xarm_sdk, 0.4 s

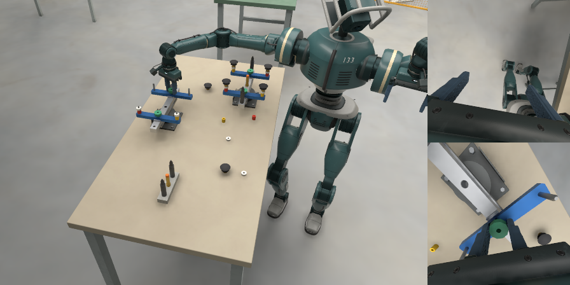R 349 -673 115, 0 0 -100, -19 -98 0, 33. L 289 300 344, 0 0 -100, 0 -100 0, 110. Base. Camera 1501 198 1065, -65 -36 -67, -49 87 1
right.set_servo_cartesian([349.3, -672.8, 115.3, 179.9, 0.2, -11.1])
right.set_gripper_position(254)
left.set_servo_cartesian([289.2, 299.9, 343.6, 180.0, 0.0, 0.0])
left.set_gripper_position(850)
base.move(0.0, 0.0, 0.0)

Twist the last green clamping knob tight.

right.set_servo_cartesian([349.0, -673.2, 115.8, 179.6, -0.1, -10.1])
right.set_gripper_position(356)
left.set_servo_cartesian([289.1, 299.9, 343.6, 180.0, 0.0, 0.0])
